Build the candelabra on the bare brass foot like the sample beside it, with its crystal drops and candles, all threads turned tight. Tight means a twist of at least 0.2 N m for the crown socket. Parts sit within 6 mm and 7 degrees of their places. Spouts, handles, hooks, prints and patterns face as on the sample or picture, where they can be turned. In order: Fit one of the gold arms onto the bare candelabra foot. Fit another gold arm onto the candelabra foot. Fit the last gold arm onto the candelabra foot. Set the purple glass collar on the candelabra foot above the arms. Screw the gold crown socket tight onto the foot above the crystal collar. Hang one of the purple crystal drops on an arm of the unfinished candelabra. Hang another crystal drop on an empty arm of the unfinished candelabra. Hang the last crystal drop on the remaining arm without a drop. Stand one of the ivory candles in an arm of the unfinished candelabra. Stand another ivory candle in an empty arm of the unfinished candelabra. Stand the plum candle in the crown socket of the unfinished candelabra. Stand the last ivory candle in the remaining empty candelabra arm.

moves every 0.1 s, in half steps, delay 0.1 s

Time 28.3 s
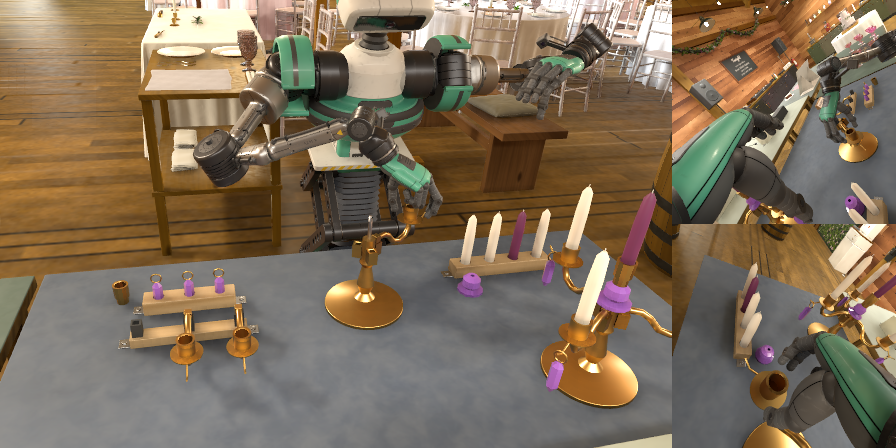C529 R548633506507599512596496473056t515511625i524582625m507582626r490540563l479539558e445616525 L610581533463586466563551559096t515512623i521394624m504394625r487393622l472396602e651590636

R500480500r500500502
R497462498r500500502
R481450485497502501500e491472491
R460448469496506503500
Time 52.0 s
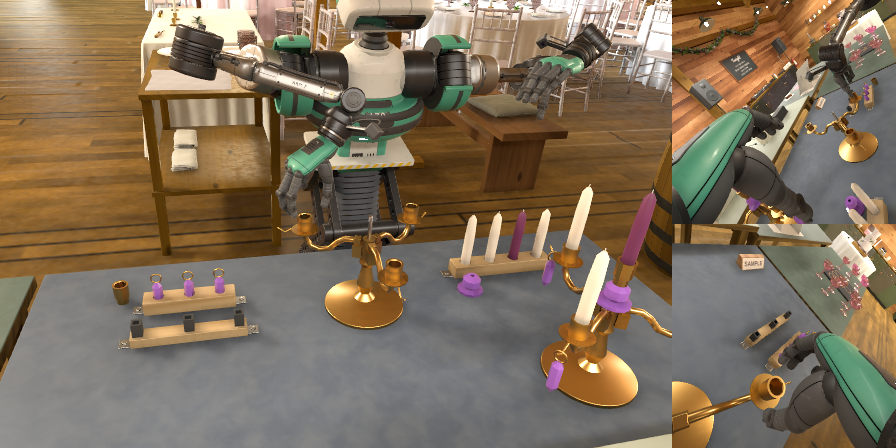C529 R495624491500600497416498446060t515509625i523584626m507585625r490540566l478539559e435561528 L610581533463586466563550559096t515512623i521394624m504394625r487393622l472396602e651590636

R603470509502446501500e553468484
R614482509500438500500
R616488510501438498500
R616492510501438498500
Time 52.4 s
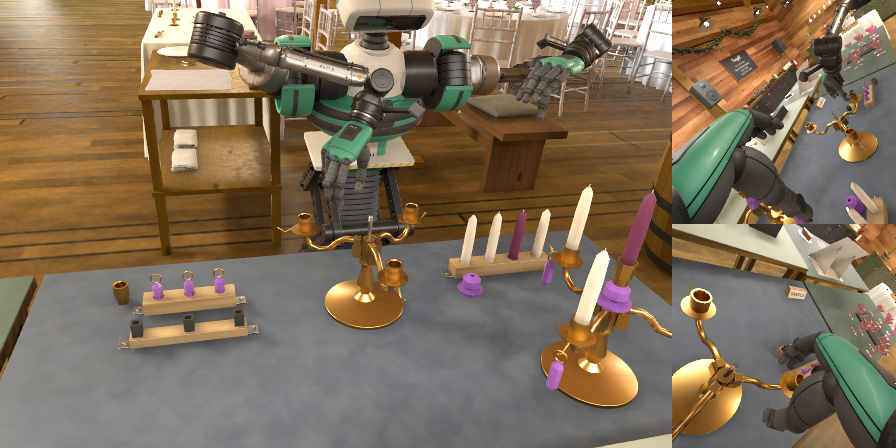C529 R516618493499600498444498417060t515509625i523584626m507585625r490540566l479539559e446554525 L610582533463586466563550559096t515512623i521394624m504394625r487393622l472396602e651590636

R614496509501436498500e554492485
R615500512501436498500e558494487
R616502510501438498500e554502485
R616510510501438498500e557510484
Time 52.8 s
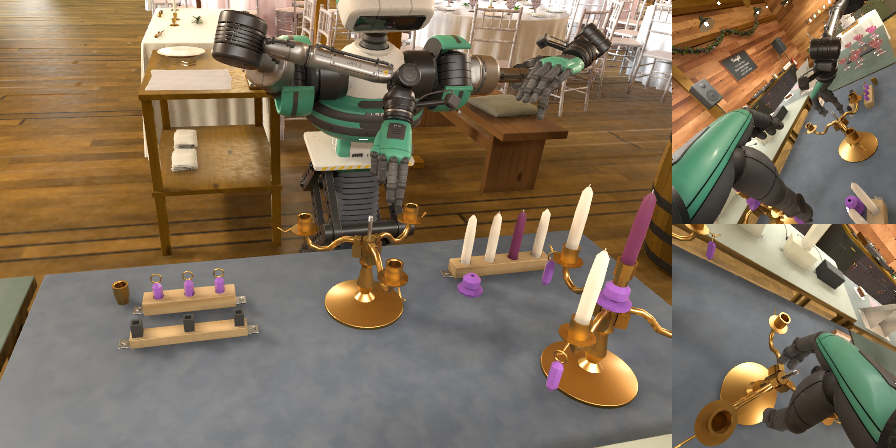C529 R541617495500600499486499401060t515509625i523584626m507585625r490540566l479539559e458553521 L610581533463586466563550559096t515512623i521394624m504394625r487393622l472396602e651590636

R614524509501438498500e560520483
R605548508501442498500e556530481
R595572507501448498500
R578592507501456498500
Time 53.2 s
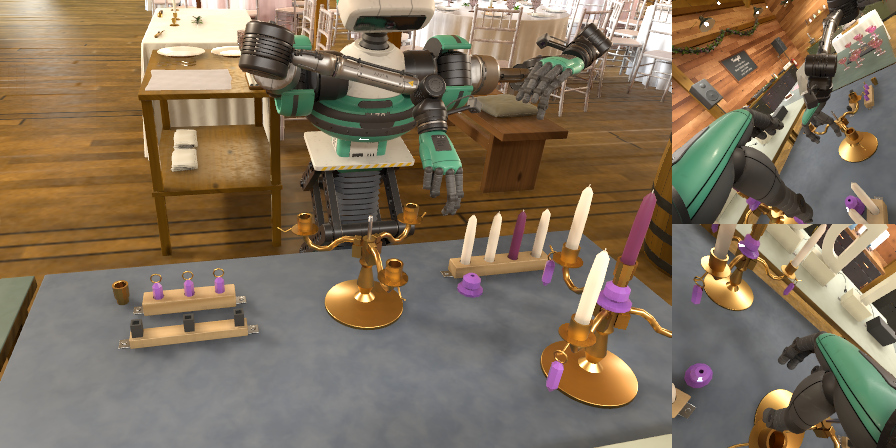C529 R564624497499600500529500404060t515509625i523584626m507585625r490540566l479539559e471556517 L610581533463586466563550559096t515512623i521394624m504394625r487393622l472396602e651590636

R567608508501462498500
R561610506499466497500e548558488
R557610504499470497500e548558492
R550598505501474498500e546558496
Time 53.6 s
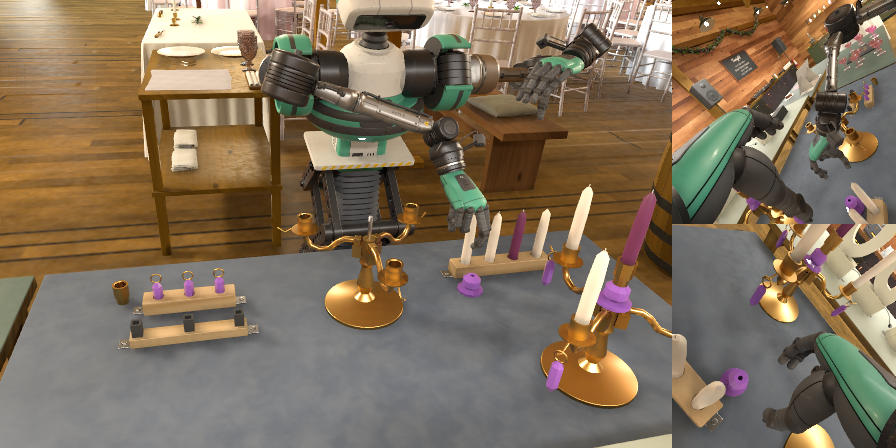C529 R579646499499600500554500416060t515509625i523584626m507585625r490540566l479539559e483568514 L610582533463586466563550559096t515512623i521394624m504394625r487393622l472396602e651589636

R541584505501478498500e535552499
R524566502499486497500
R509548500498494499500
R500526500
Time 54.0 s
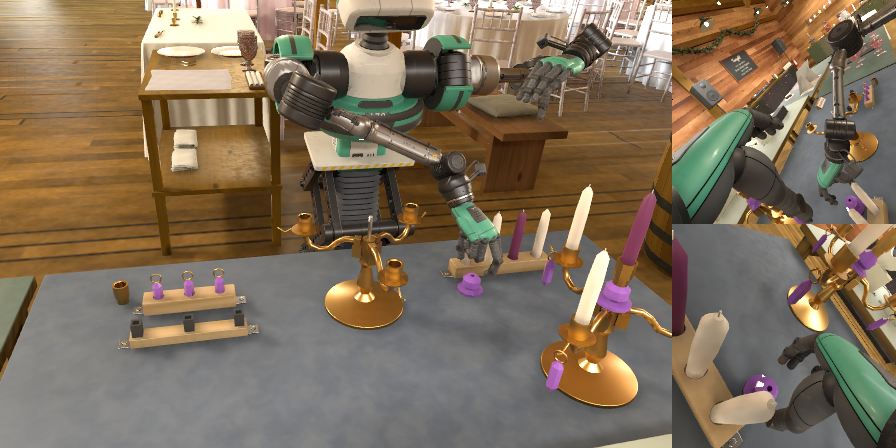C529 R586662499499600500565501424060t515509625i523584626m507585625r490540566l479539559e491579514 L610581533463586466563551559096t515512623i521394624m504394625r487393622l472396602e651590636

R498510499
hold
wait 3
R498498499
hold
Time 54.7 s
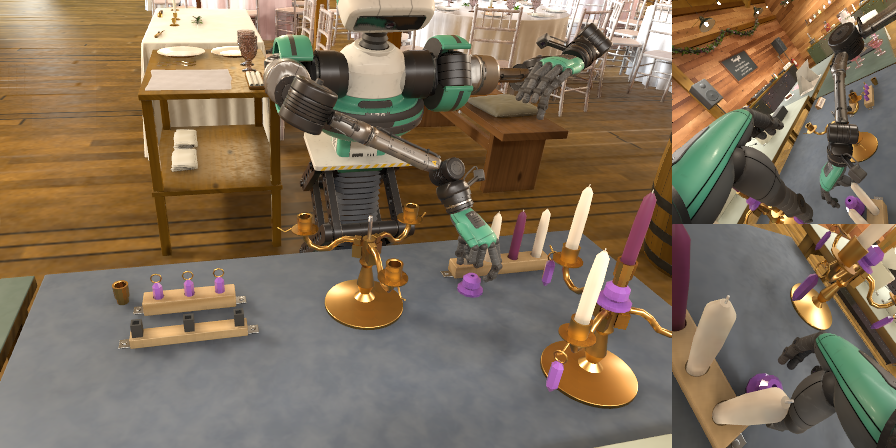C529 R586664499499600499565500424060t515509625i523584626m507585625r490540566l479539559e492581514 L610581533463586466563551559096t515512623i521394624m504394625r487393622l472396602e651590636

hold
hold
R500514496t500505500i500496500m500495500
R502530492e498530499
R503538495i500496500m500495500e498544499
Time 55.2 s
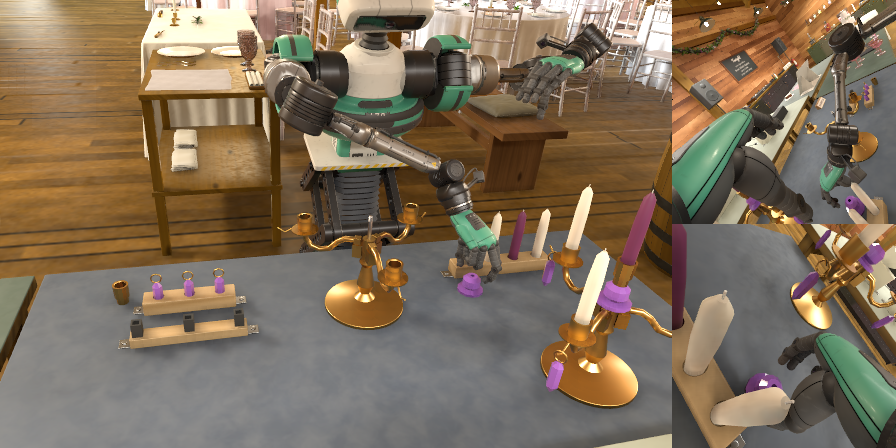C529 R586666498499600499565500424055t515512625i523582626m507582625r490540566l479539559e492581514 L610581533463586466563551559096t515512623i521394624m504394625r487393622l472396602e651590636

R502534497t500504500i500495500m500495500e497538501
R500520500t500504500i500495500m500495500e499518502
Rt500504500i500494500m500495500
Rt500499500i500494500m500495500
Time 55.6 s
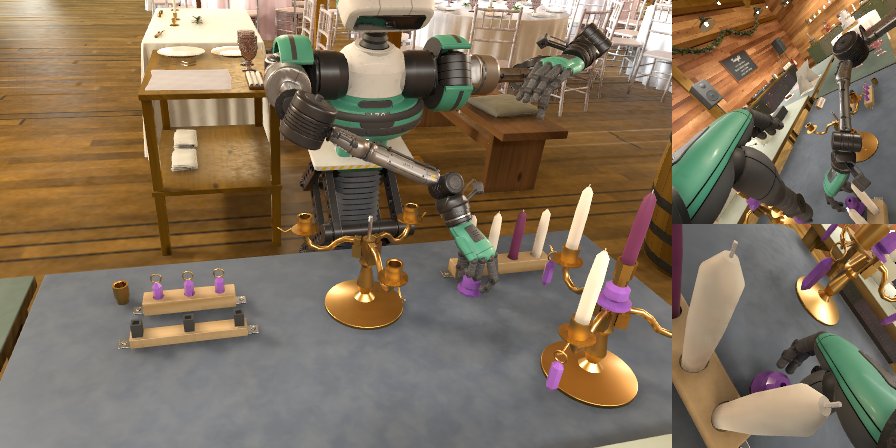C529 R586672498499600500565500424045t515516625i523576626m507576625r490540566l479539559e492589514 L610581533463586466563550559096t515512623i521394624m504394625r487393622l472396602e651590636

R500500500i500493500m500495500
Ri500493500m500495500
Ri500493500m500495500
Ri500493500m500495500
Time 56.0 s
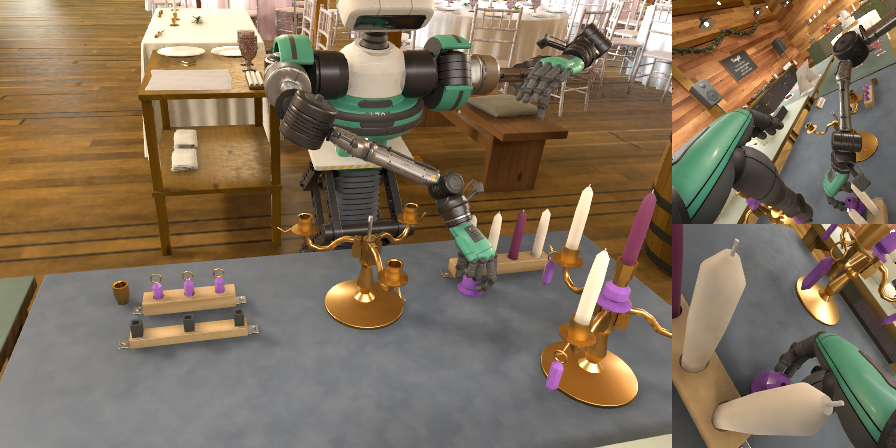C529 R586672498499600499565500424039t515515625i524568626m507570625r490540566l479539559e492589514 L610581533463586466563550559096t515512623i521394624m504394625r487393622l472396602e651590636

Ri500498499m500495500
Rm500495500
Rm500495500
Rm500495500
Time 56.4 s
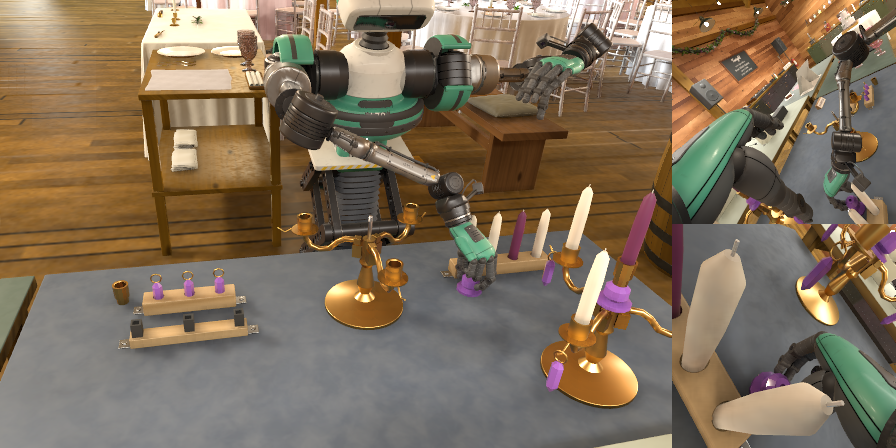C529 R586672498499600499565500424036t515514625i524565625m507564625r490540566l479539559e492589514 L610581533463586466563551559096t515512623i521394624m504394625r487393622l472396602e651590636

Rt500507499i500498499m500499499
R500496500t501514498i499495499m499497498r500501498l500500498
R500480500t501519497i499493498m499495497r500500497
R496458495m499493497r500500497l501500497
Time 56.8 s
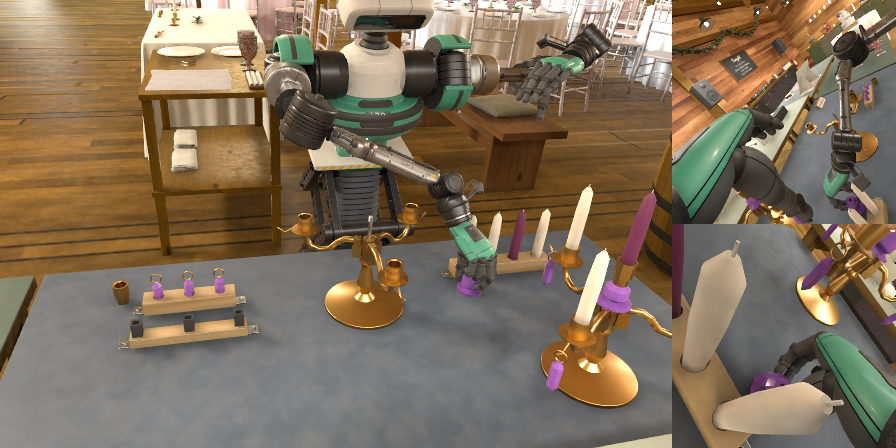C529 R586671498499600500565500424033t515516624i524565625m506564625r490540565l479539558e492589514 L610581533463586466563551559096t515512623i521394624m504394625r487393622l472396602e651590636

R482442474501498498500i499491498m500492497r500500497
R467432449t501514498r500500497l501501498
R449426428500498500500t501516498r500500497l500500498e442454493
R437424421500496500500r500500497l500500498e436452496
